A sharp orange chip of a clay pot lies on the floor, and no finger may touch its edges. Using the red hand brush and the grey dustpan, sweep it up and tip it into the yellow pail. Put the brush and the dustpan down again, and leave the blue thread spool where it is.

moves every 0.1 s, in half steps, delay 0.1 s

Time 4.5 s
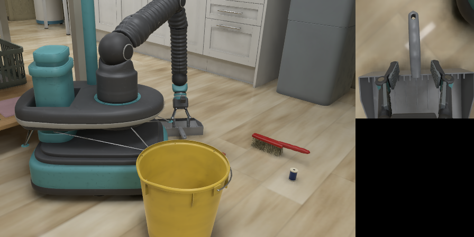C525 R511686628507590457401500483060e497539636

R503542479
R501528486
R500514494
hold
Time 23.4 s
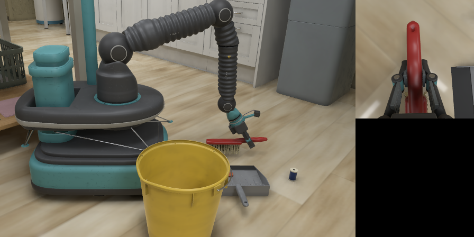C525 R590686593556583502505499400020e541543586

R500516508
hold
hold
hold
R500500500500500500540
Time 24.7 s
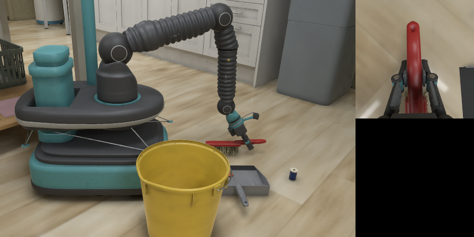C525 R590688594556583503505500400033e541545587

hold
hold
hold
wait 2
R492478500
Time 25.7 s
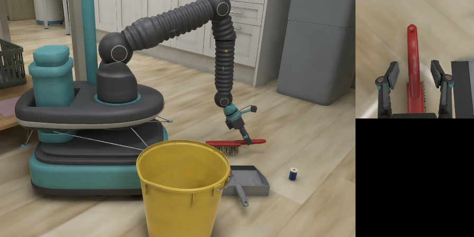C525 R585674593556583501502500400060e536531586

R465444437500530503500
R474468429498536504500
R481486428500538506500
R484496431500540506500
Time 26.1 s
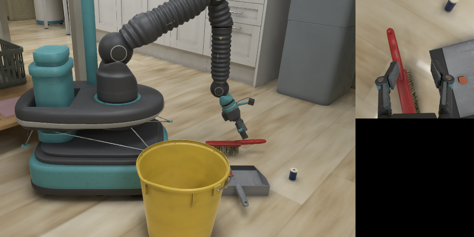C525 R579666579552585489479500402060e533522580

R485496433498540504500
R485496433498538504500
R485498433500538503500
R487498434500540503500
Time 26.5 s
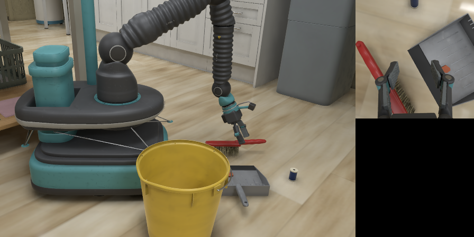C525 R575665564544586475452499412060e534520575

R487496437499540501500
R487496437500538500500
R485496438500538500500
R485496438501538501500
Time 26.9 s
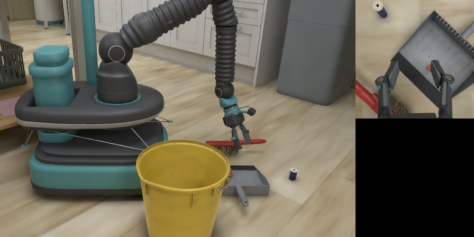C525 R572665551535586464429499430060e535519569

R485496438501538501500
R485498438500538500500
R486498440500538500500
R486496440501540499500
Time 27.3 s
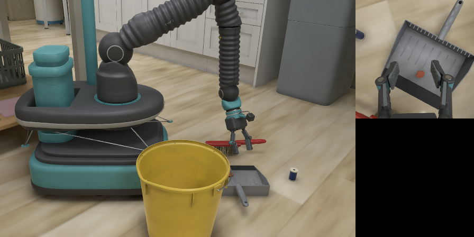C525 R569664538523587456412500452060e536519561

R486496440501540499500
R486498440501538499500
R486502440501536499500
R485516435500534500500
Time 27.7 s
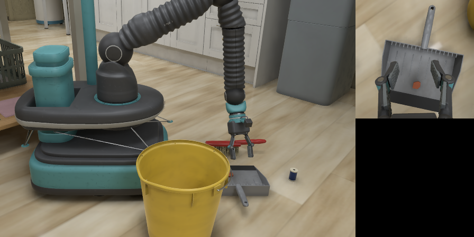C525 R566664525511588453402501479060e536519552

R487532437501530501500
R490542456503520503500
R497538476501510501500
R499524493
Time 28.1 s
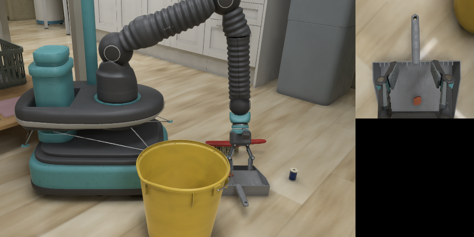C525 R564671515502588453400500495060e540526544

hold
R500500500
hold
R501502499
R500512494
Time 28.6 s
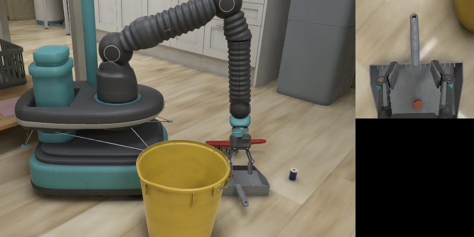C525 R564672515503588453400500495060e540527544

R501528486
R501548475
R502562466
R502564466
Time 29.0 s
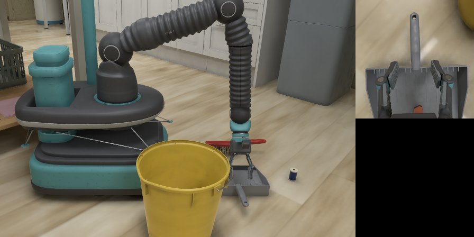C525 R564680511502588453400500495060e544536539

R503556470
R501542477
R499530484500500500500
R499514493
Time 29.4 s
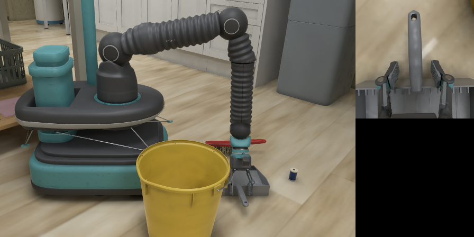C525 R565691505502588453400500495060e546545535

hold
hold
R501500501500500500460
R501500499500500500460
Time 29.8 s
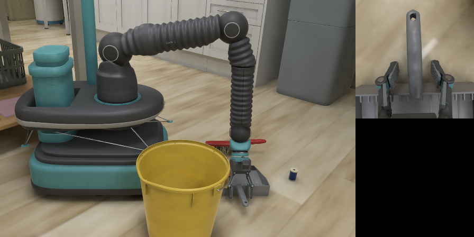C525 R565692504502588453400500495060e546546535

R500500500500500500460
R500500500500500500460
R500500500500500500460
R500500500500500500474
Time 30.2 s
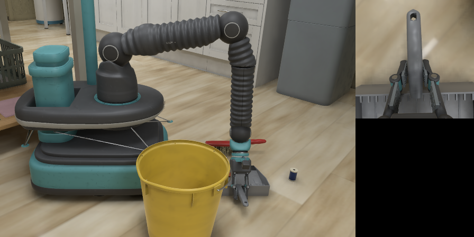C525 R565692504502588453400500495021e546546534

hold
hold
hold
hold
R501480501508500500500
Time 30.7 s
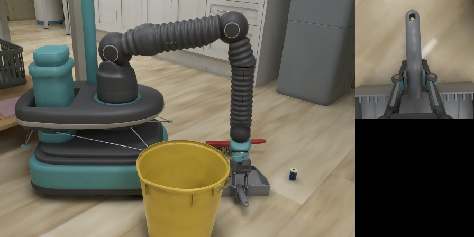C525 R565692504502588453400500495020e546546534

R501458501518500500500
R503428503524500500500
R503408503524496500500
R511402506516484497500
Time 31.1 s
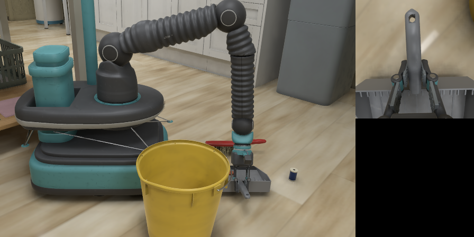C525 R565679505503594466400501494022e540531530

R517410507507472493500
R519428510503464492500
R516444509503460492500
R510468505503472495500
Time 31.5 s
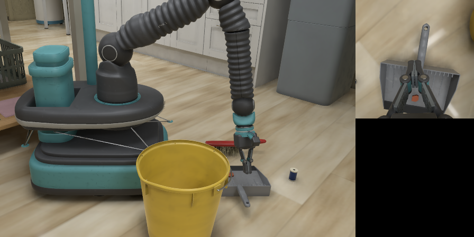C525 R569663507516595472405507469000e532516530

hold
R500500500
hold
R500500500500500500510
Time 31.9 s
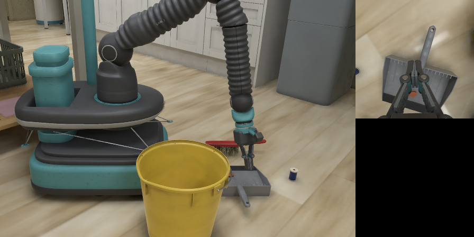C525 R569661507518595474407508465000e530514530

R497504503499504501500
R495512507496510501531
R494522514491516502500
R489532521486524505540
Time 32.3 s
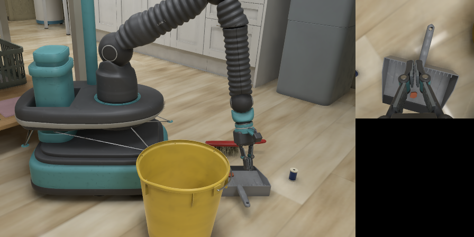C525 R569664508515594469404506471017e533516532

R486536523483528505534
R486536523481526503523
R488528519484522503500
R491520514489516502500
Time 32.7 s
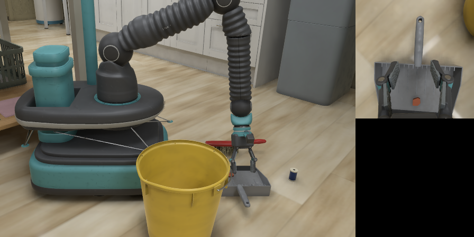C525 R566671513505590456401501489060e539525541

R495512510493510501500
hold
hold
hold
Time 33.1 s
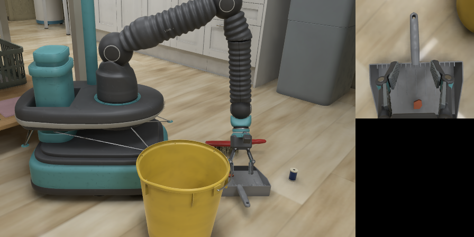C525 R565672514503588453400500494060e540527544

hold
R500514492
R502530482
R502550472
R502562466
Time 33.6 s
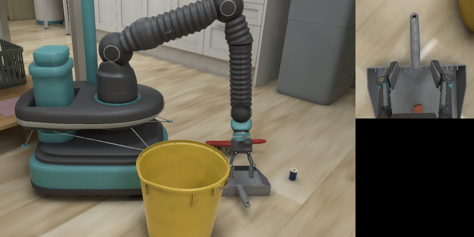C525 R565678511503588453400500494060e543533540

R502564466
R502556469
R501542477
R502530485
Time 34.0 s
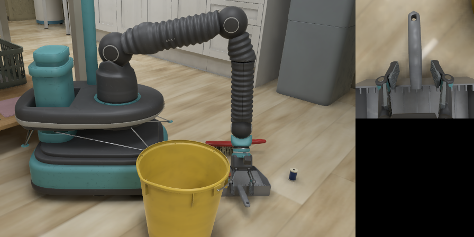C525 R566690504503588453400500494060e546544535

R502514493
R500504497
hold
R500500500500500500460
R500500500500500500460
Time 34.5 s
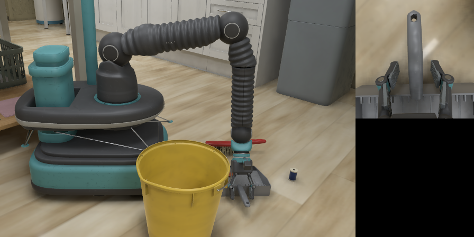C525 R566692503503588453400500494060e546546534

R500500500500500500460
hold
hold
R500498500500500500460
R500498500500500500460
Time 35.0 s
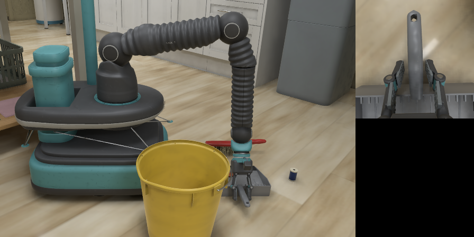C525 R566692503503588453400500494021e546546534

R500500500
hold
hold
hold
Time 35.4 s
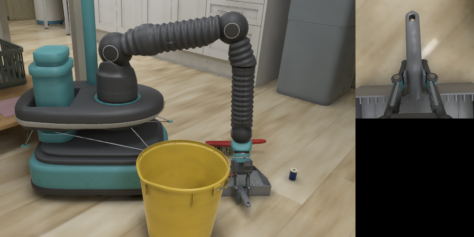C525 R566692503503588453400500494020e546546534

hold
R501480501508500500500
R501456501518500500500
R503428503524500500500
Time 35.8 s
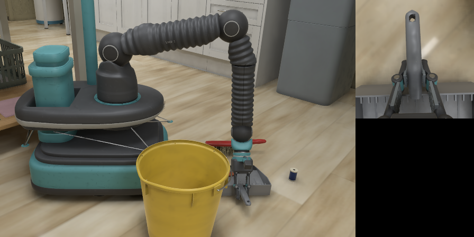C525 R566688503503591458400501494020e544541532

R504408504525496501500
R511402506519484497500
R516410509509470492500
R518430511503462492500
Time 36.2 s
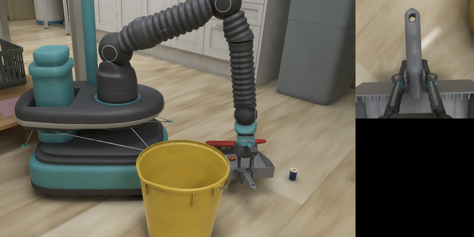C525 R568669505510595469402504482020e535522529

R516446509503460492500
R515456508505460493500
R514458506504460496500
R514460506504458496500
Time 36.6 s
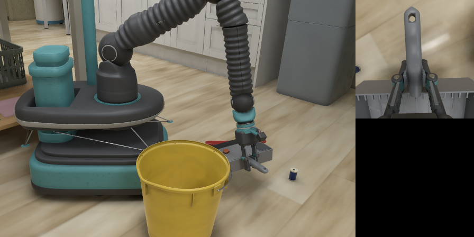C525 R572659506523594476412509453020e529512529

R514458509504458496500
R512460508504464499500
R512462505506470500500
R512460505506474500500
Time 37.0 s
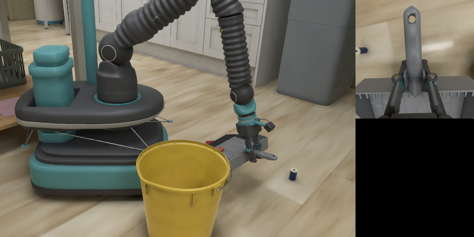C525 R575650508530594485428512431020e523506527

R511452503507476502500
R508448503505482503500
R506452500505490506500
R504458499502496509500
